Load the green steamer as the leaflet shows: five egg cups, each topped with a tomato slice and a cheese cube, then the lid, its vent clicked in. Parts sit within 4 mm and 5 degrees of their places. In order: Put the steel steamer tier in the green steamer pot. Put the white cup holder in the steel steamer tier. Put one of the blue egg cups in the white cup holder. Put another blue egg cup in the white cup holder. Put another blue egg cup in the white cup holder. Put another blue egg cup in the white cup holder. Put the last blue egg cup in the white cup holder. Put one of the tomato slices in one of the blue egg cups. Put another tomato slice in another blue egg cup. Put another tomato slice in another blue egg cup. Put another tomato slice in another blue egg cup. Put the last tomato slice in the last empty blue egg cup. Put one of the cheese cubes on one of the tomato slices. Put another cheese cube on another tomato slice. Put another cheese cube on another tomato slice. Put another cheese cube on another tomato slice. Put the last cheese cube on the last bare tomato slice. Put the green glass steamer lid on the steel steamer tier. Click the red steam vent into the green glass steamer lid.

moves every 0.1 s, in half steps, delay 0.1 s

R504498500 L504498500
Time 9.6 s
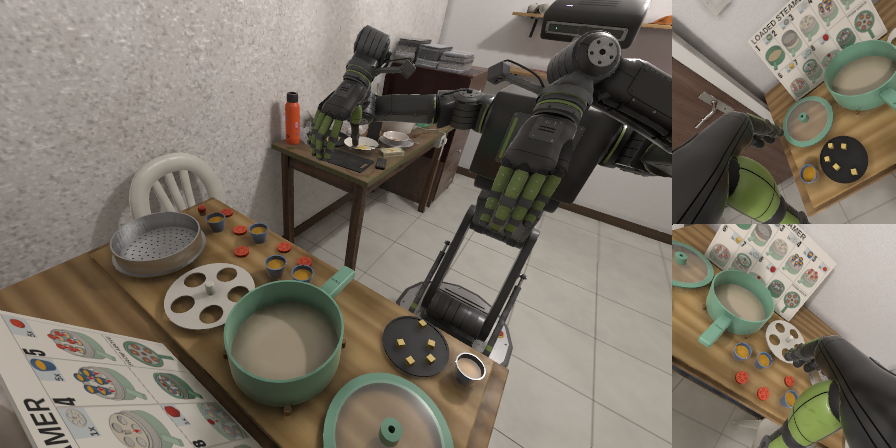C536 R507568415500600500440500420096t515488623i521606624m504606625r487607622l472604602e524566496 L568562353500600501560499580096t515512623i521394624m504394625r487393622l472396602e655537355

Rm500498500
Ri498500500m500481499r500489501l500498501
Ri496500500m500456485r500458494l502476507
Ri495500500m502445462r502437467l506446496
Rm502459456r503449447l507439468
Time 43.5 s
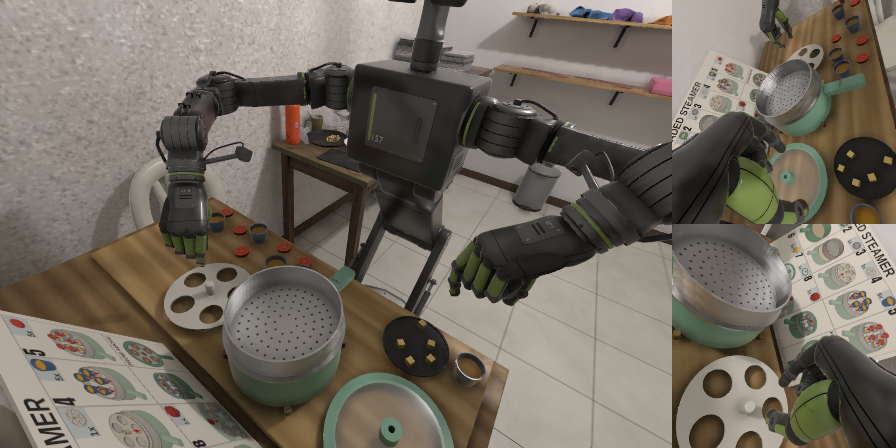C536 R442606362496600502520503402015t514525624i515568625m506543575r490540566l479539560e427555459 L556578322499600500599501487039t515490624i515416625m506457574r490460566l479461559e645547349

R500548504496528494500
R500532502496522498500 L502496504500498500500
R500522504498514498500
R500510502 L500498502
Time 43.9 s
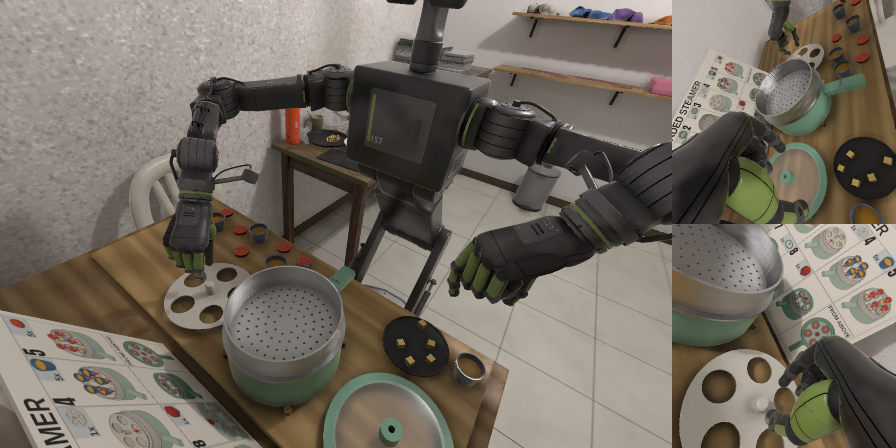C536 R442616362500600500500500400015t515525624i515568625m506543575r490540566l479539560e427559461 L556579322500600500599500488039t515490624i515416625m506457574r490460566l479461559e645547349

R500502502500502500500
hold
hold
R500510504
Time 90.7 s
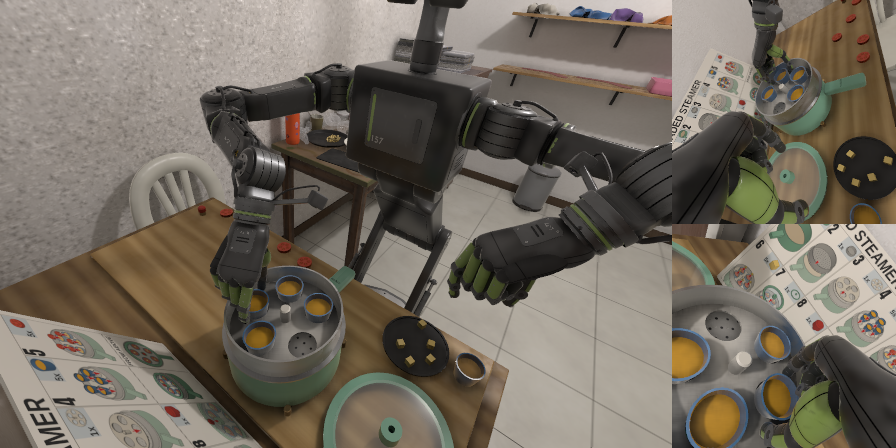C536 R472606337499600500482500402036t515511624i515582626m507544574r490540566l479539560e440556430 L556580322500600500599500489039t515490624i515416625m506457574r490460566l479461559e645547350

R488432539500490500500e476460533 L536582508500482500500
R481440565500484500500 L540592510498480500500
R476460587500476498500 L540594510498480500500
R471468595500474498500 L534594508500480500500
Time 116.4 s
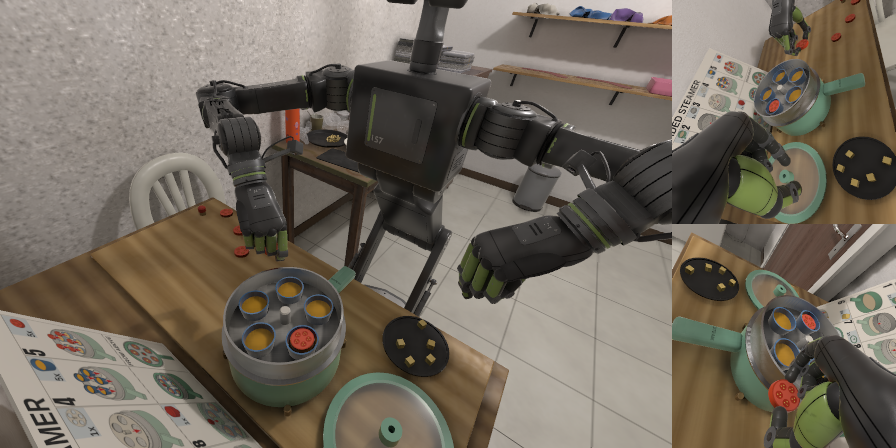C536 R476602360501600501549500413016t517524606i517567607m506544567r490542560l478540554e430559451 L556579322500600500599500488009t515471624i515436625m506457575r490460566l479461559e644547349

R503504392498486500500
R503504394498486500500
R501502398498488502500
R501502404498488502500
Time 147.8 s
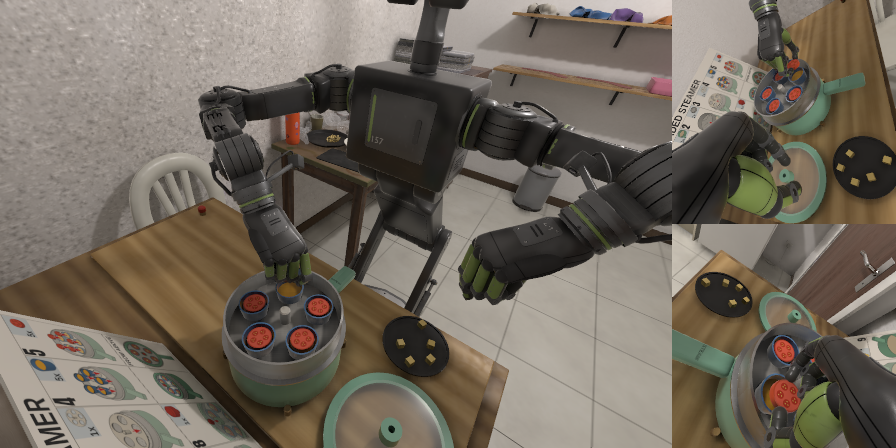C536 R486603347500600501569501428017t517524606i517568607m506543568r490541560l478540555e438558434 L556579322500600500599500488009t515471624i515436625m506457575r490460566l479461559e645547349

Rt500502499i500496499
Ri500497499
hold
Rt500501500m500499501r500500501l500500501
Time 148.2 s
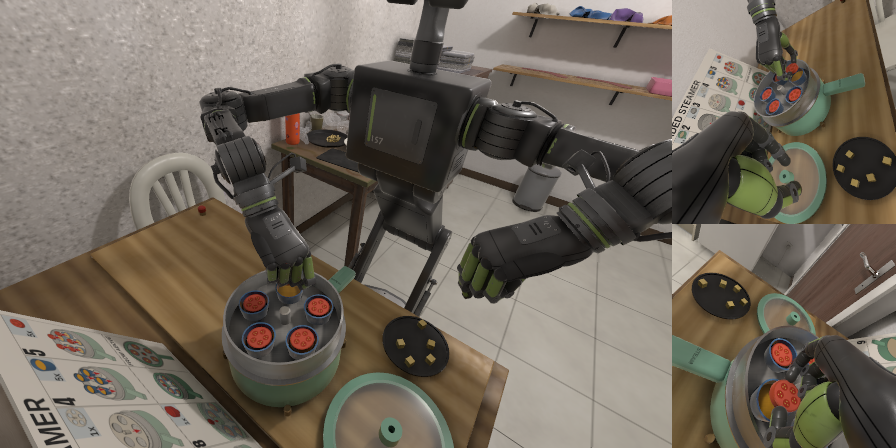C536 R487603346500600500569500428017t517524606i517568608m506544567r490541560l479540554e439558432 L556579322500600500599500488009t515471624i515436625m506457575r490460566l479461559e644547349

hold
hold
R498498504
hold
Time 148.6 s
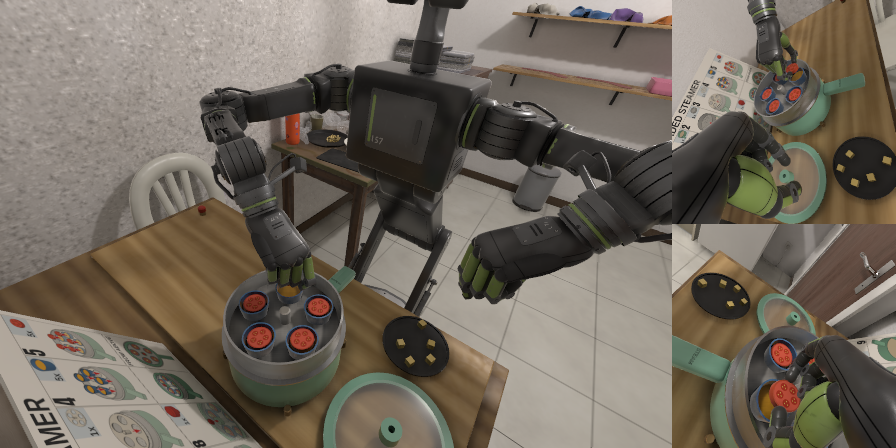C536 R487603346500600500569500428016t517524607i517567608m506543568r490541561l479540555e439558432 L556579322500600500599500488009t515471624i515436625m506457575r490460566l479461559e645547349

hold
R500498504
hold
R500502502500498500500
R500510502500496500500
R502516502500496500500
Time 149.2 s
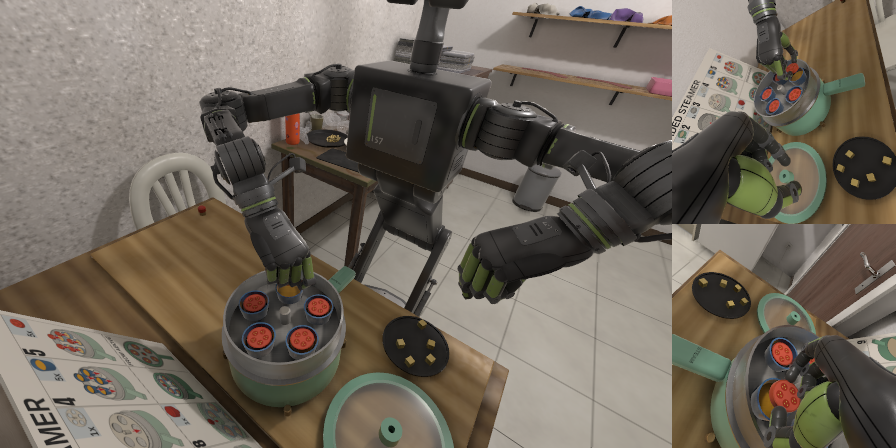C536 R486604346500600500570500428016t517524607i517567608m506543568r490541561l479540555e439558432 L556579322500600500599500488009t515471624i515436625m506457575r490460566l479461559e645547349

R500518502
R500512504i500498500
R500504504t499500500i500499500
Rt500498500i500502500
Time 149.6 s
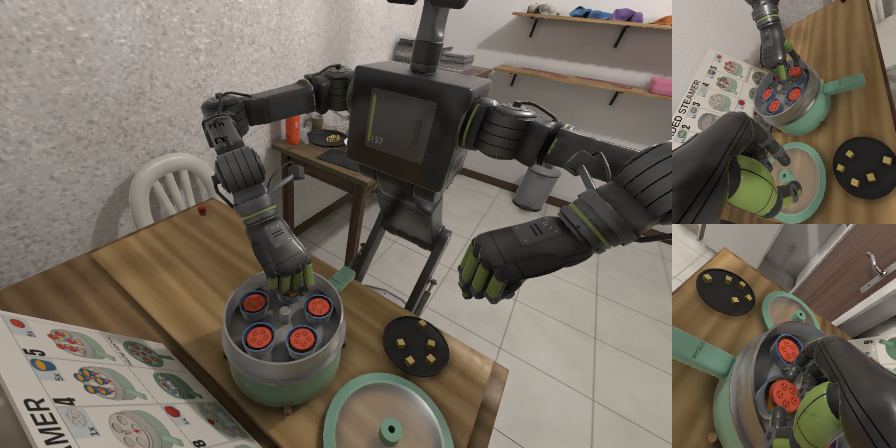C536 R487607346500600500571500430016t517524607i517567608m506543568r490541561l479540555e439560432 L556579322500600500599500488009t515471624i515436625m506457575r490460566l479461559e645547349

Rt500495501i500504500
Rt499492500i499508499m500500502r500500501l500500501
Rt498492500m500500504r500500502l500500502
Ri499504500m500500504
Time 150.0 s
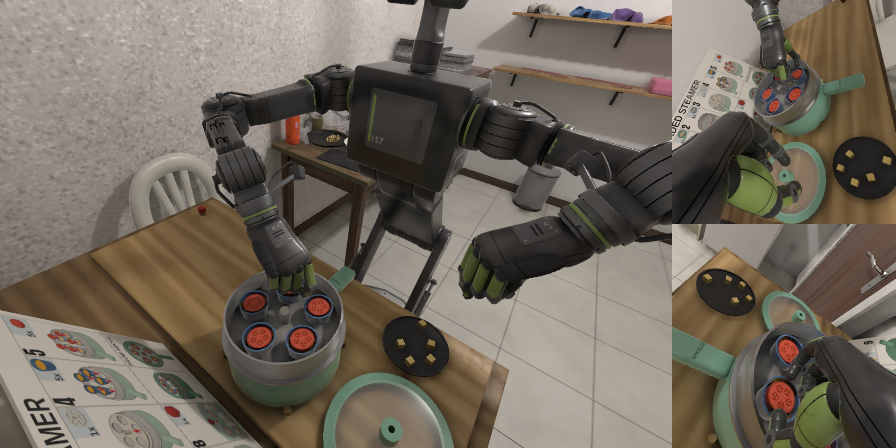C536 R487607346500600500571500430022t516521607i517572608m506543569r490541561l479540555e440560431 L556579322500600500599500488009t515471624i515436625m506457575r490460566l479461559e645547349

Rt500496499m500500504r500500502l500500502
Rr500500502
Rt501497499
Rt502498499r500500502l500499501
hold
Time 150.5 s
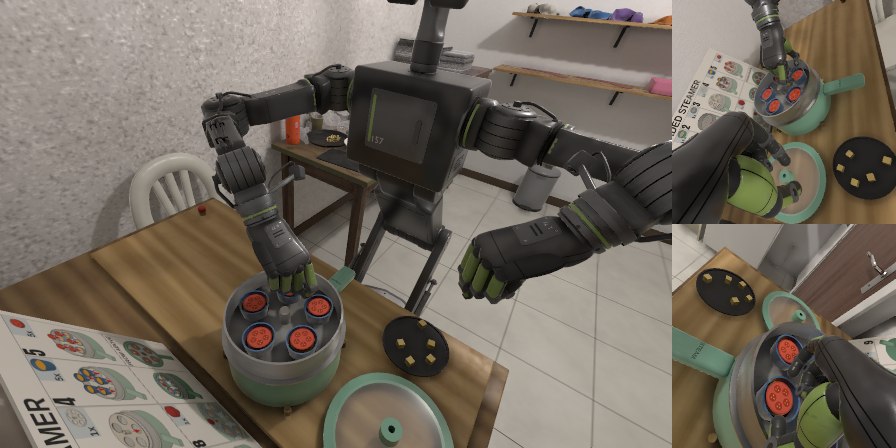C536 R487607346500600500571501430028t515516607i516576608m506543574r490541565l478540558e440560431 L556579322500600500599500488009t515471624i515436625m506457575r490460566l479461559e644547349

Rr500499501
R498494506r500499501l501500501 L498504506
R498478506t502499499 L491516512500496500500
R493460514498502500500t501500499 L485536519500492500500
R480448533500506500500t500502500 L477558527500488500500
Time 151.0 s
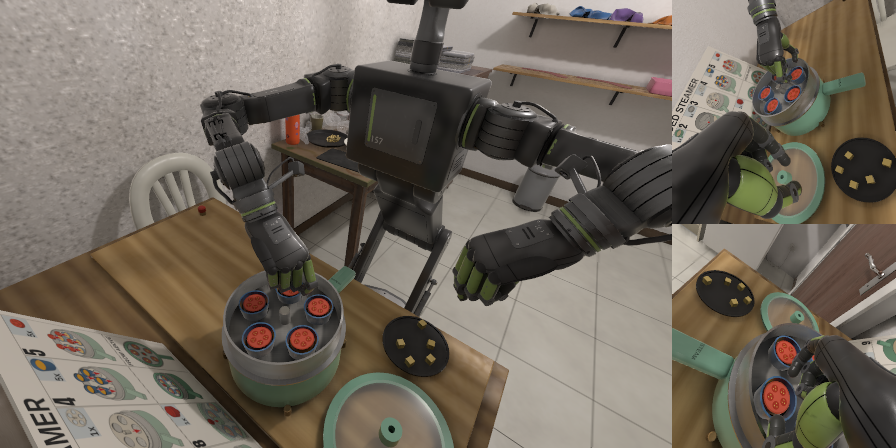C536 R486604347500600500571500430029t517516607i516576608m506543574r490540566l479539559e439560432 L554582323500600500600500490009t515471624i515436625m506457575r490460566l479461559e645548349

R467448552500512500500 L470574535500484500500
R457456568500516500500t499501500 L466580536500484502500
R450462576500516500500e462478580 L464582538500484502500
R450466578500516498500e468480583 L466582538500482500500
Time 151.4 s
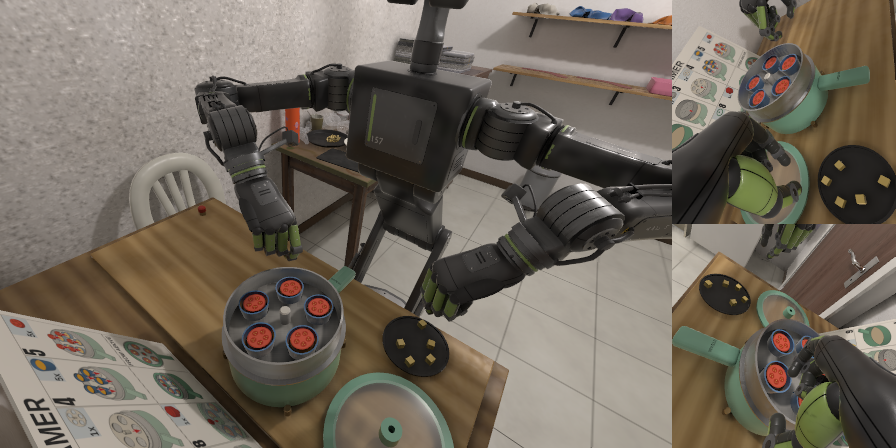C536 R478594359499600500564500423027t516518607i516576608m506543574r490540566l479539559e433555443 L548599330500600501600500502009t515470624i515436625m506457575r490460566l479461559e645550349

R452466578500516498500e474482587 L470584535500482500500
R450464578500518500500 L475584529500484502500
R452466576502518500500 L483570521498488502500
R452466578502516500500 L494548510498490500500
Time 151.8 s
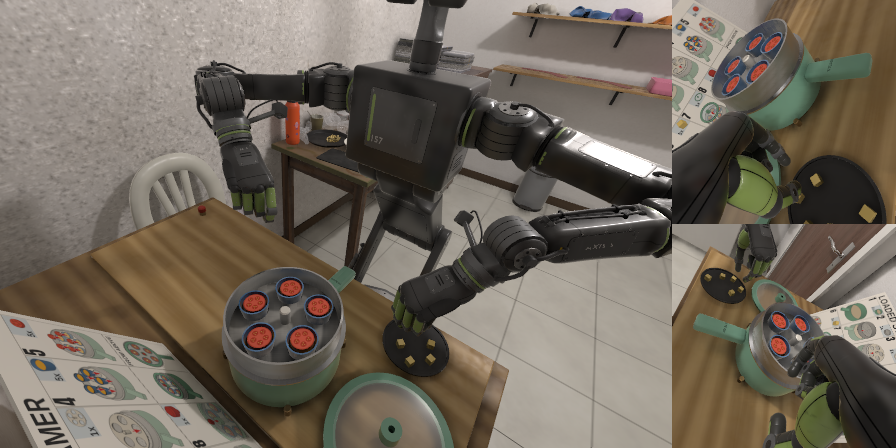C536 R467587376500600499553500415027t516518607i516576608m506543574r490540566l479539559e426550463 L542618337500600501599500514009t515470624i515436625m506457575r490460566l479461559e641554346

R452466576500516500500 L498526504
R454468572500516500500
R463474560502512498500 L502500500
R474482541502508498500
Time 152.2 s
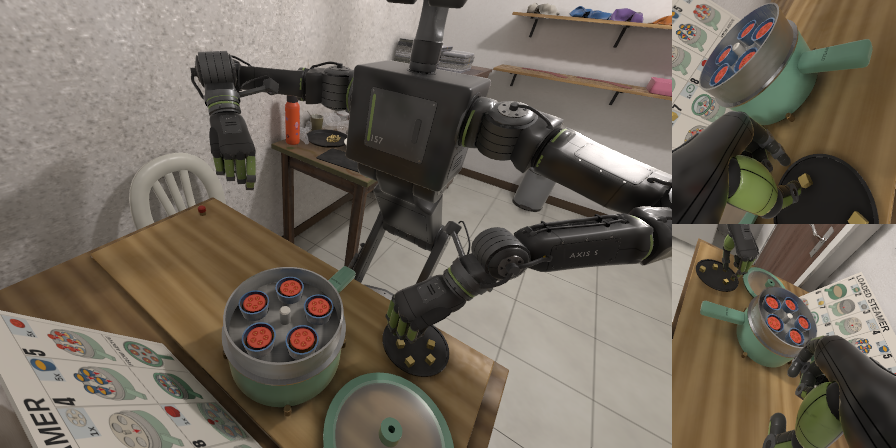C536 R457580392500600499542499409027t516518607i516576608m506543574r490540566l479539559e426548483 L541623338500600500598500517009t515470624i515436625m506457575r490460566l479461559e639557345

R487490521502504500500
R496494508
hold
hold
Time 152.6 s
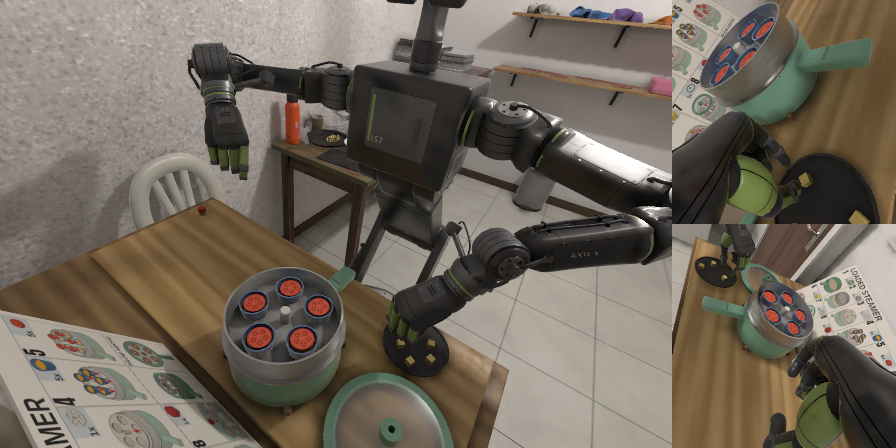C536 R454578396500600500540500408027t516518607i516576608m506543574r490540566l479539559e427548489 L541623338500600500598500517009t515470624i515436625m506457575r490460566l479461559e639557345

hold
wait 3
L502498500
hold
hold
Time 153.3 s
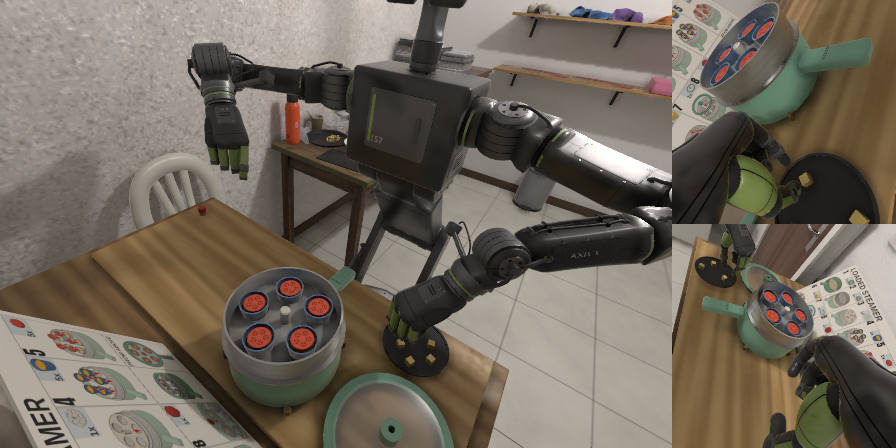C536 R455578396500600500540500408027t516518607i516576608m506543574r490540566l479539559e427548489 L541623337500600500598500517009t515470624i515436625m506457575r490460566l479461559e639557345

hold
L502508502500496500500
L502518502500494500500
L502530502500492500500e492506496
L500536502500492500500e492506494
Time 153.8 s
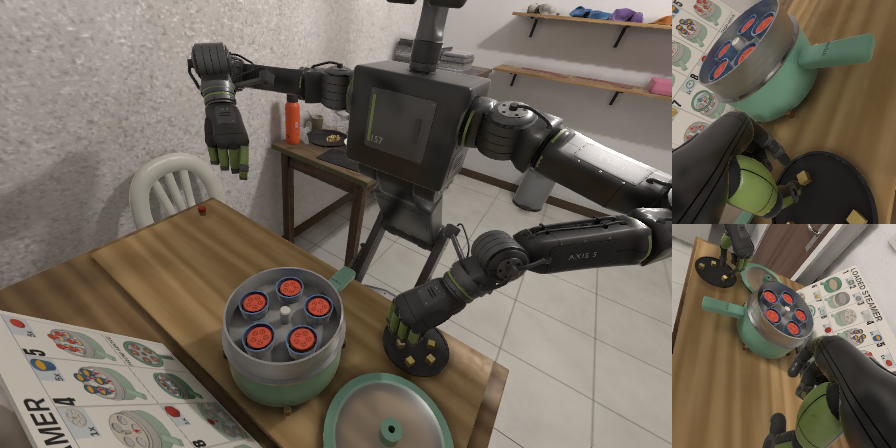C536 R455578396500600500540500408027t516518607i516576608m506543574r490540566l479539559e427548489 L542625338500600500598500520009t515470624i515436625m506457575r490460566l479461559e639557345

L500532502
L502522502
L502510502
hold
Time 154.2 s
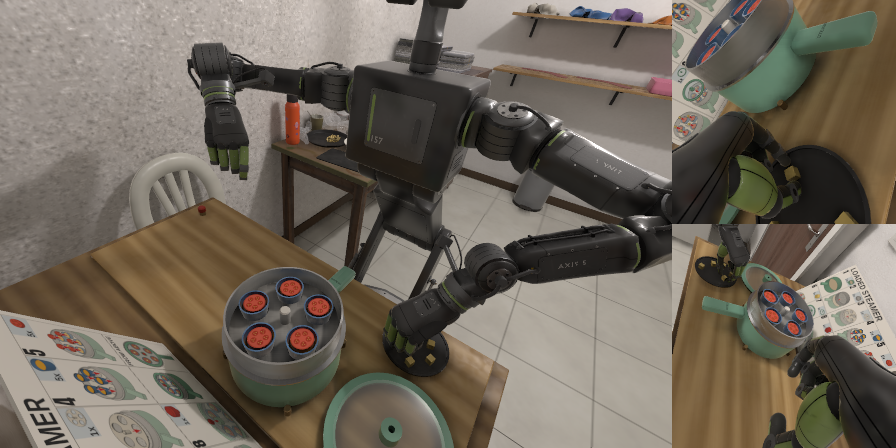C536 R455578396500600500540500408027t516518607i516576608m506543574r490540566l479539559e427548489 L542633338500600500597500523009t515470624i515436625m506457575r490460566l479461559e637559344

hold
Lt500495500i500505500
hold
hold
Lt500496500i501505500
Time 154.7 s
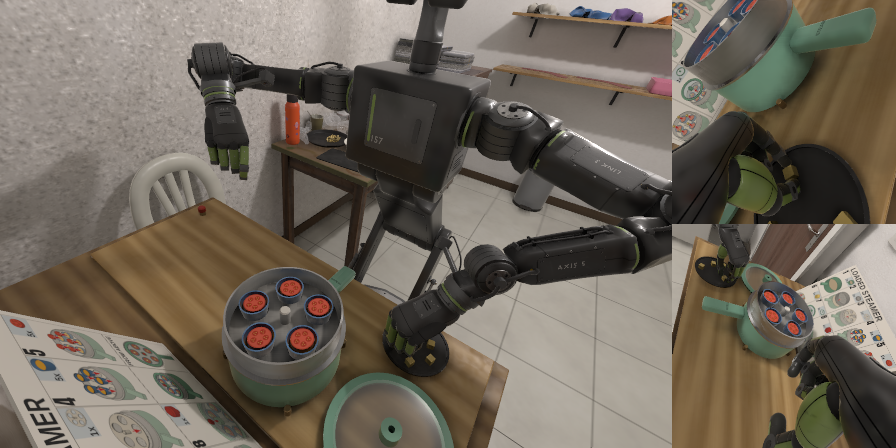C536 R455578396500600500540500408027t516518607i516576608m506543574r490540566l479539559e427548489 L542633338500600500597500523004t515467624i515439625m506457575r490460566l479461559e637559344

Lt500499499i500502499
Lt500497499i501504499m500500498r500500498l500500499
Lt500495499i501505499m500500497r500500497l500500498
Lm500500497
Lm500500497r500500497l500499498
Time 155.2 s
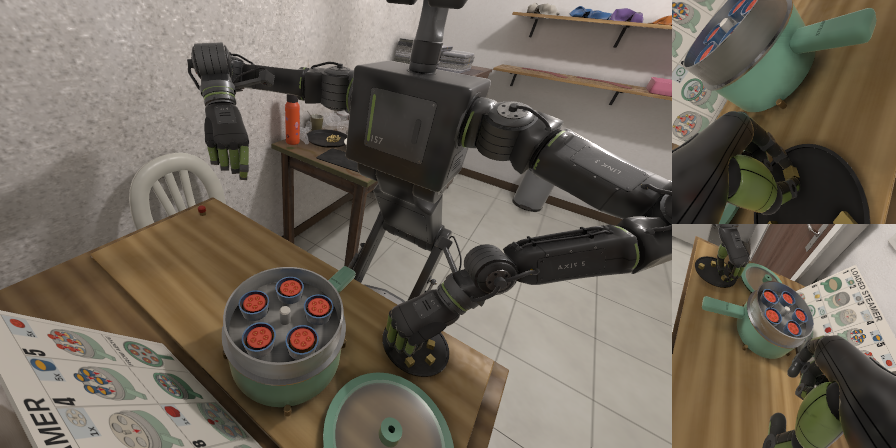C536 R455578396500600500540500408027t516518607i516576608m506543574r490540566l479539559e427548489 L542633338500600500597500523002t515466624i516441626m506457573r490460565l479461558e637559344

hold
hold
L500484500
L500464500
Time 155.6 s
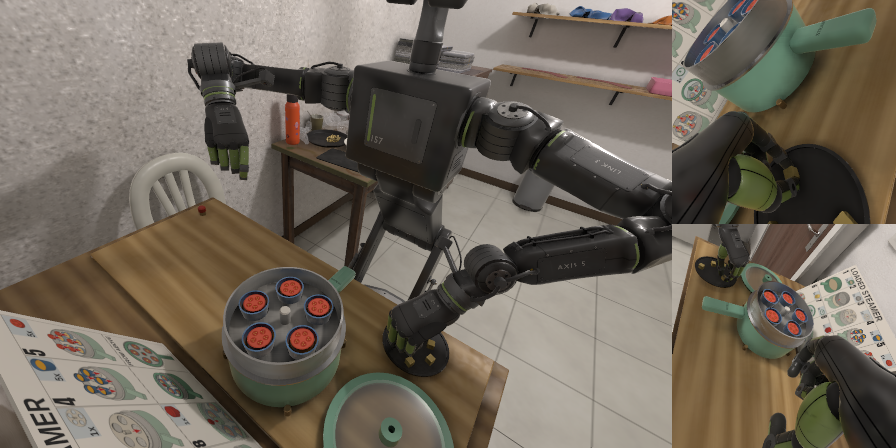C536 R455578396500600500540500408027t516518607i516576608m506543574r490540566l479539559e427548489 L542633338500600500597500523002t515466625i516442626m506456570r490460562l478460556e637559344

L496436502500498500500
L488412499500494500500
L472404495500488500500
L454408490500482500500
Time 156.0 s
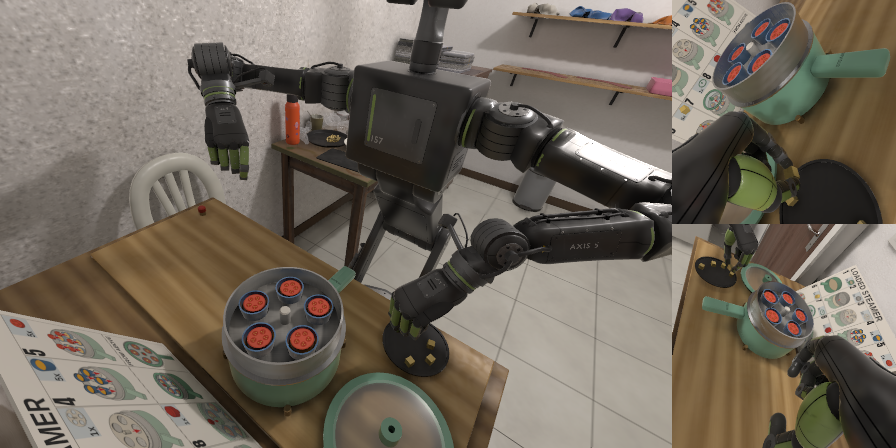C536 R455578396500600500540500408027t516518607i516576608m506543574r490540566l479539559e427548489 L539617337500600500596500527002t515466625i516441626m506457570r490460562l478460556e638556345

L441414487500476500500
L433420483500474500500e428482458
L419440478500472500500e406480455
L409462478500470500500
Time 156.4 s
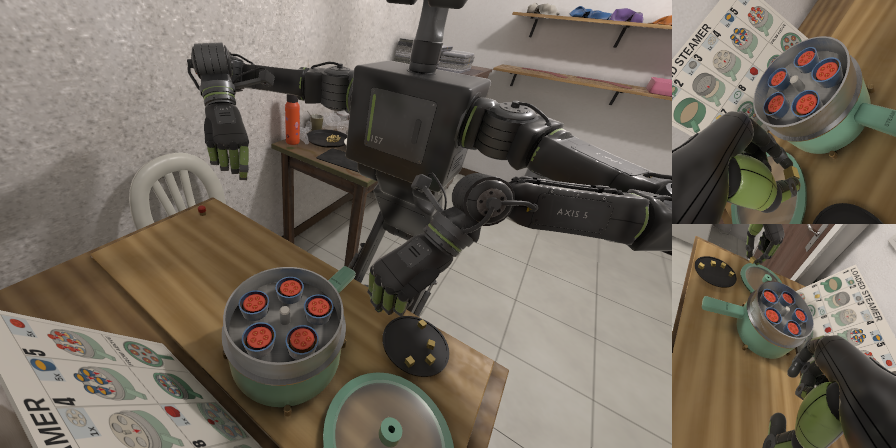C536 R455578396500600500540500408027t516518607i516576608m506543574r490540566l479539559e427548489 L523598332500600500589500546002t515466625i516441626m506457570r490460562l478460556e621551335

L401482475500468500500
L399496473498468500500t502496499m500500499r500499499
L399502473498468500500
R502498502 L399502473498468502500e380500496
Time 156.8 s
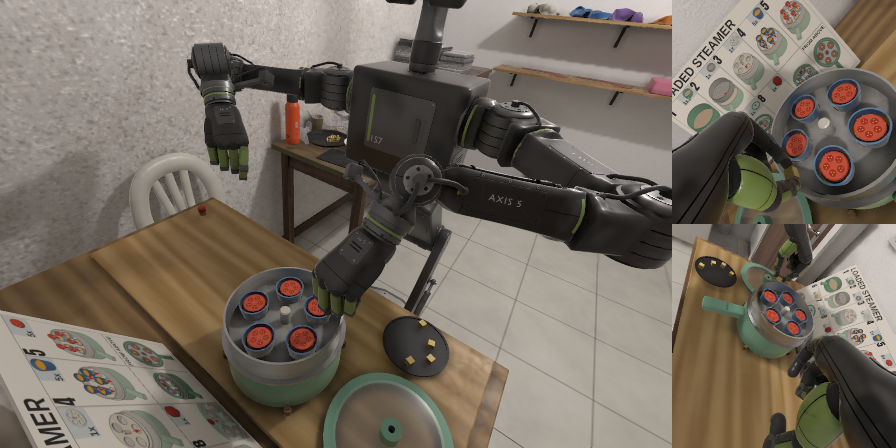C536 R454578396500600500540500408027t516518607i516576608m506543574r490540566l479539559e427548489 L503597327500600500577499564002t516466625i516442626m506456570r490459562l478460556e602551330

L401502473498470502500e386494504
Re500498502 L411504476498472502500
L433504483500478500500
L457498488500486502500
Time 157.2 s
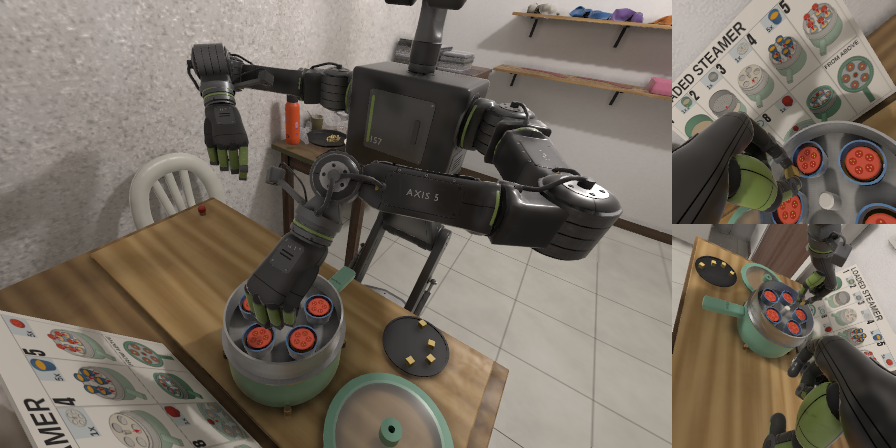C536 R454578396500600500540500408027t516518607i516576608m506543574r490540566l479539559e427548489 L482597322500600500560500580002t516466625i516442626m506456569r490459561l478460556e577550331

L482502493
L500500496498498502500
hold
L504498502
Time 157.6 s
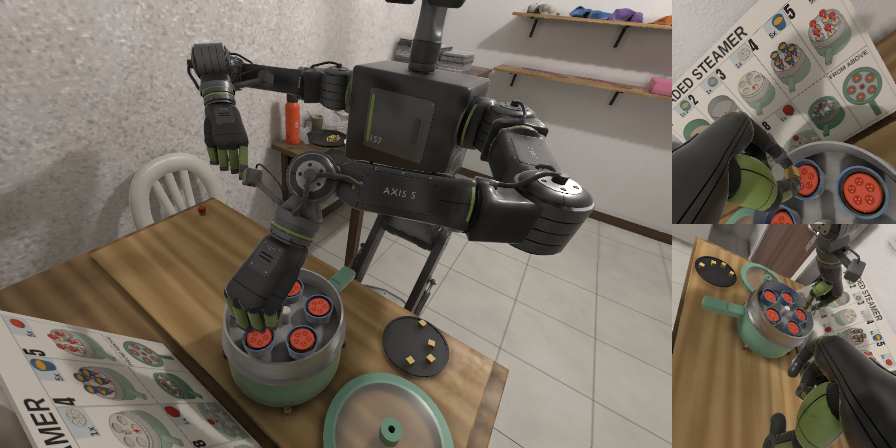C536 R454578396500600500540500408027t516518607i516576608m506543574r490540566l479539559e427547489 L478598321500600500557500582002t516466625i516442626m506456569r490459561l478460556e570550333

L502500502
L502506500
L502514498
L502522498
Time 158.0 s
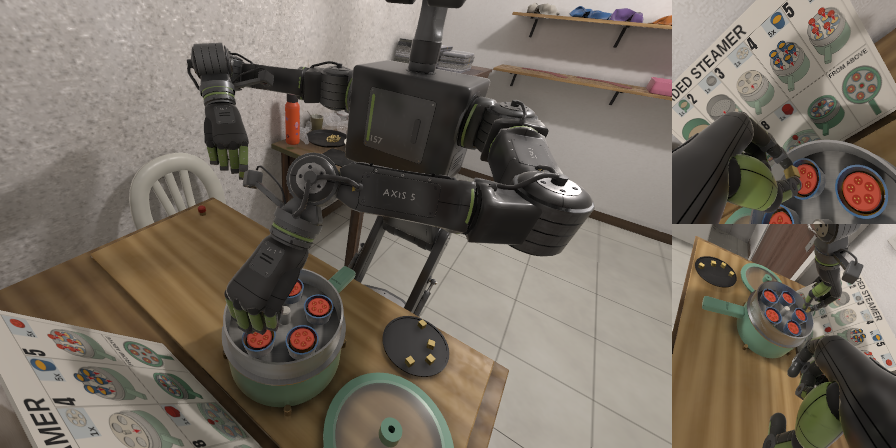C536 R454578396500600500540500408027t516518607i516576608m506543574r490540566l479539559e427547489 L478599321500600500557500582002t516466625i516442626m506456569r490459561l478460556e570551333

L504526500500502500500
L504522500t499496499
L504514500t499497499i500503499
L502506500t500499500i500501500
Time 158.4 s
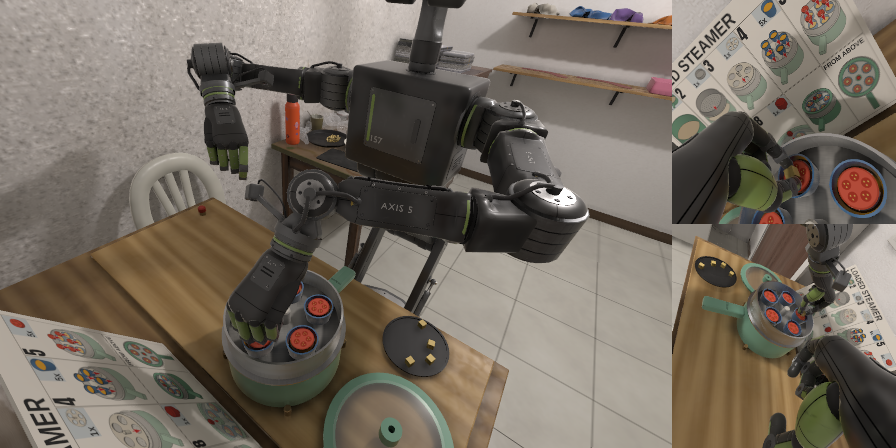C536 R454578396500600500540500408027t516518607i516576608m506543574r490540566l479539559e427547489 L478604321500600500557500582002t516466625i516442626m506456569r490459561l478460556e570554333

Lt501501500i500499500
Lt501503500i500497500
Lt501504500i500495500
hold
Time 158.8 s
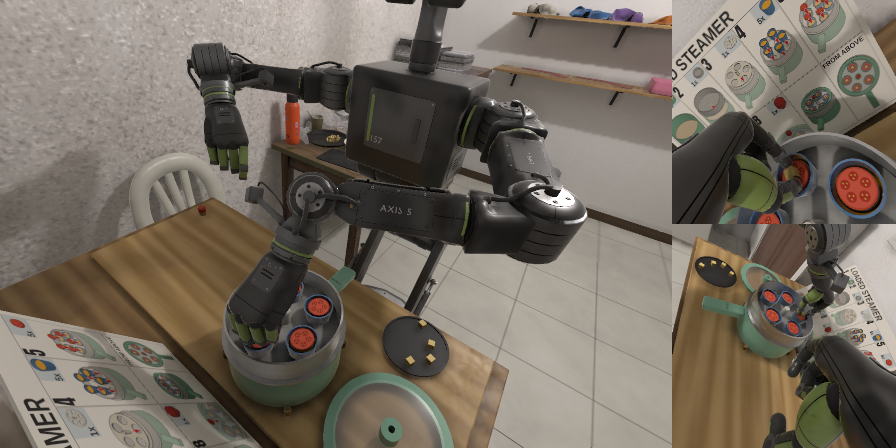C536 R454578396500600500540500408027t516518607i516576608m506543574r490540566l479539559e427547489 L478605321500600500557500582005t516468625i516440626m506456569r490459561l478460556e570554333

Lt499501500i499497500m500500502r500500502l500500501
Li499500499l500500502
Lm500500502r500500502l500501502
Lm500500502r500500502l500500501
Lm500500502r500500502l501500501
Lm500500502l501500501
Lr500501501
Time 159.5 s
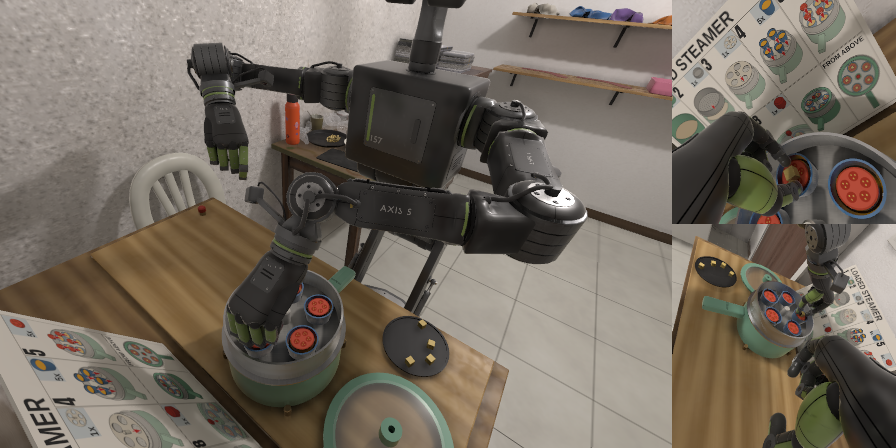C536 R454578396500600500540500408027t516518607i516576608m506543574r490540566l479539559e427547489 L478605321500600500557500582008t516470625i515437625m507457573r490459565l479460559e570554333

hold
hold
L504498500
hold
L504498500
L504498500
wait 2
Lt499493499i500504500
hold
Lt500494500i501505500
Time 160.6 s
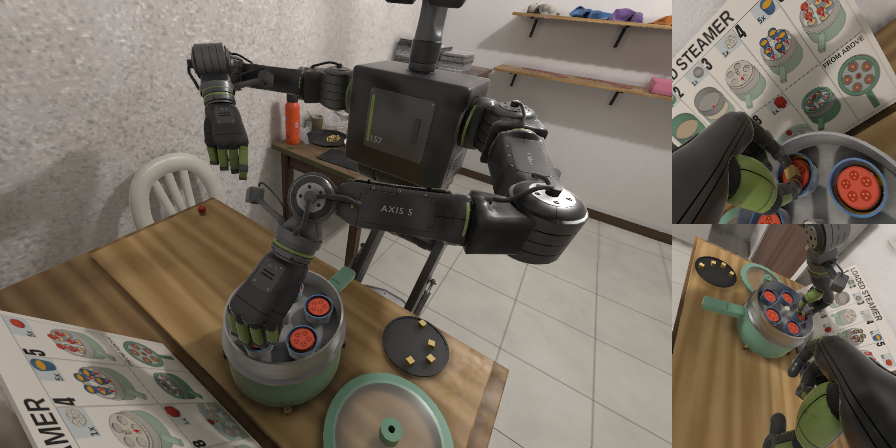C536 R454578396500600500540500408027t516518607i516576608m506543574r490540566l479539559e427547489 L478605321500600500557500582004t515467624i515439625m507457574r490460566l479461559e570554333

Lt500501500i500501500
Lt501498499i501504499m500500499r500499499l500500499
Lm500500498r500499498l500500498
Lt501495499i501504499m500500497r500500497
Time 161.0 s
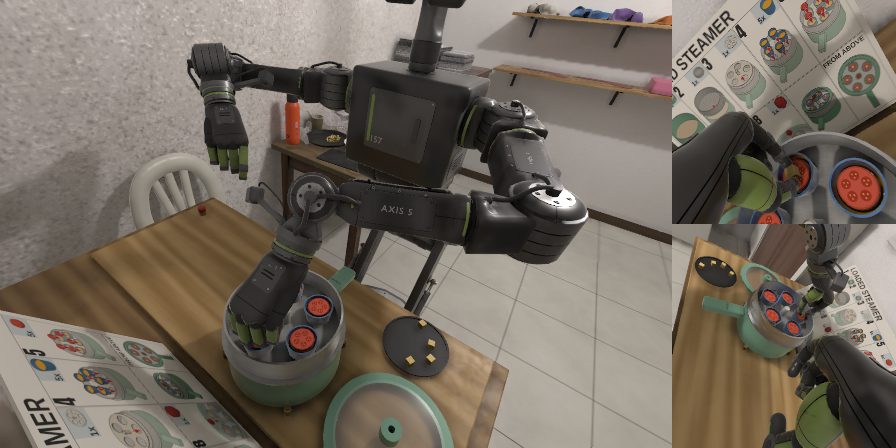C536 R454578396500600500540500408027t516518607i516576608m506543574r490540566l479539559e427547489 L478605321500600500557500582002t515466624i516440626m507457573r490460565l479461559e570554333

Lt500495499i500504499m500500497r500500497l500500498
hold
hold
L502494500500502500500
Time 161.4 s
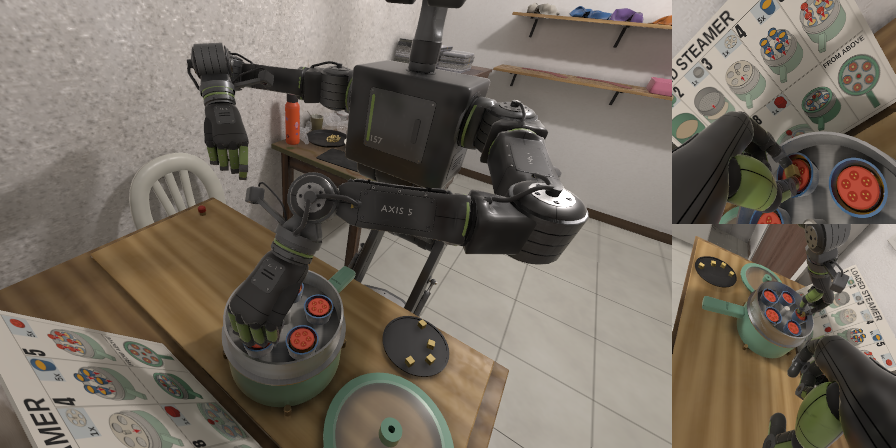C536 R454578396500600500540500408027t516518607i516576608m506543574r490540566l479539559e427547489 L478605321500600500557500582002t515465624i516440626m507456570r490460562l479461556e570554333

L502490500500504500500
L502492500500506500500
L504496502500508500500
L504502502500508500500
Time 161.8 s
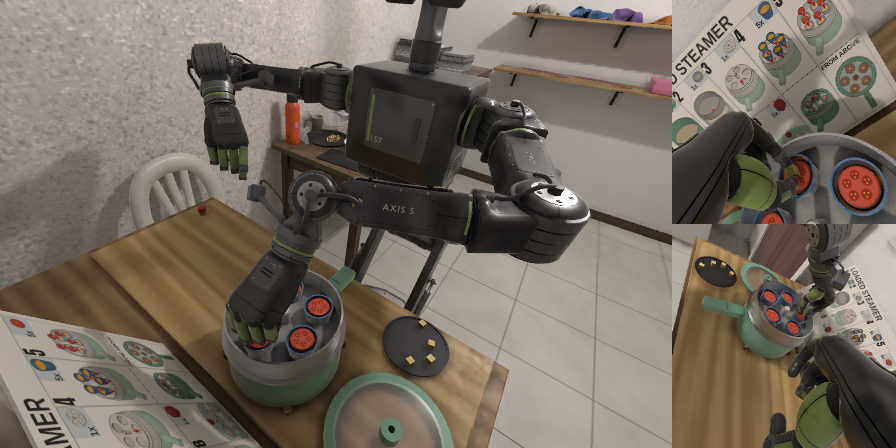C536 R454578396500600500540500408027t516518607i516576608m506543574r490540566l479539559e427547489 L478604321500600500560500580002t515465624i516440626m507456570r490460562l479461556e570554333

L502504502500506500500t500497499i500503499
L502504500t500499500i500501500
Lt500501500i500499500
Lt500503500i500497500
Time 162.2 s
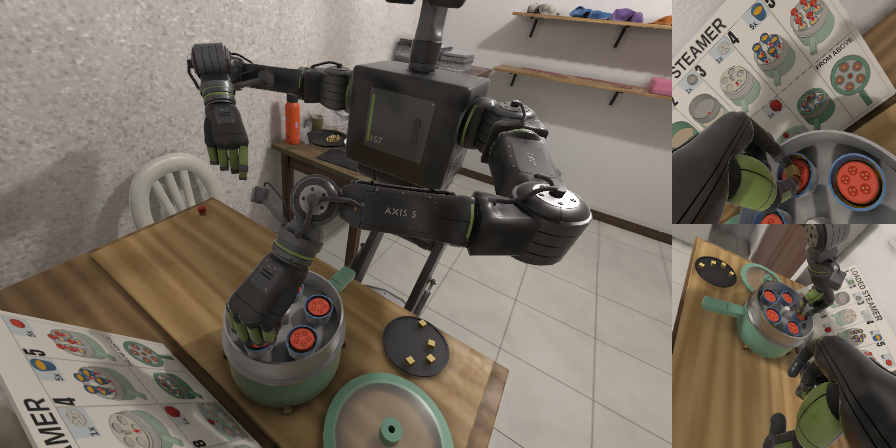C536 R454578396500600500540500408027t516518607i516576608m506543574r490540566l479539559e427547489 L478605321500600500563500577002t515466624i516440626m507456570r490460562l479461556e571554333

Lt500503500i500497500
hold
Lm500500502r500500502l500500501
Ll500500502
Lm500500502
Lm499500502r500500502l500500502
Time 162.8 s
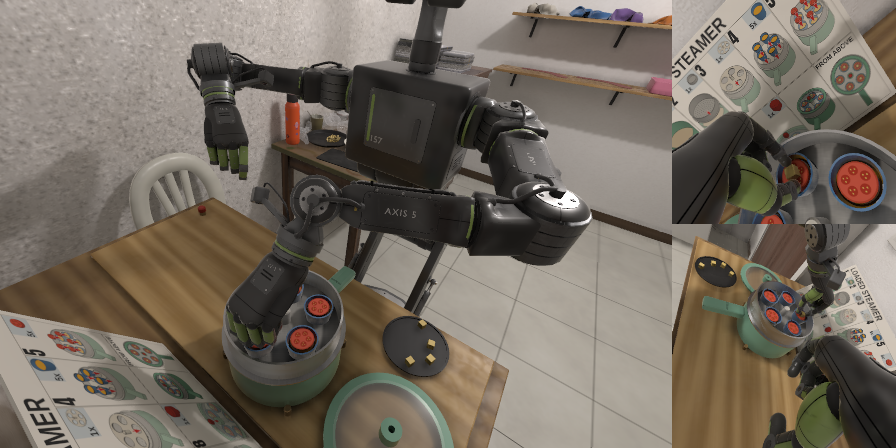C536 R454578396500600500540500408027t516518607i516576608m506543574r490540566l479539559e427547489 L478605321500600500563500577007t515469624i516437626m507456572r490460563l478461558e571555333

Lr500500502
Lm500500502
Ll501500501
L504494502m500500501
L504480502
L506464500500502500500
L524460503500514500500
